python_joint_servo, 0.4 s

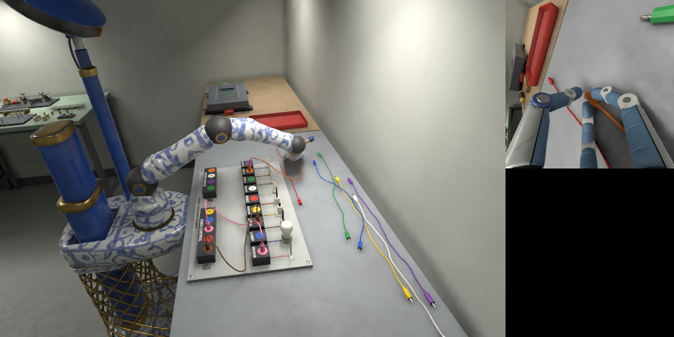R joints 0 55 18 68 49 52 77, 668 294 14, 11 80 -59, -8 -59 -81, 16, tips 0 -22 147, 13 3 146, -13 3 146. Torso joints 433. Base. Camera 412 -934 702, 4 85 -52, 99 -9 -7
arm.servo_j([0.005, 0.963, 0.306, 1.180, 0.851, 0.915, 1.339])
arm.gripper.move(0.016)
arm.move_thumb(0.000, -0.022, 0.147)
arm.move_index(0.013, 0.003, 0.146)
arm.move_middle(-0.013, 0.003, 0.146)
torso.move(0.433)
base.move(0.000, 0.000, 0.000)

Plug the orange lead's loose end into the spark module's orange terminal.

arm.servo_j([0.003, 0.967, 0.307, 1.180, 0.851, 0.912, 1.339])
arm.gripper.move(0.000)
arm.move_thumb(0.000, -0.023, 0.147)
arm.move_index(-0.003, 0.002, 0.135)
arm.move_middle(0.001, 0.002, 0.139)
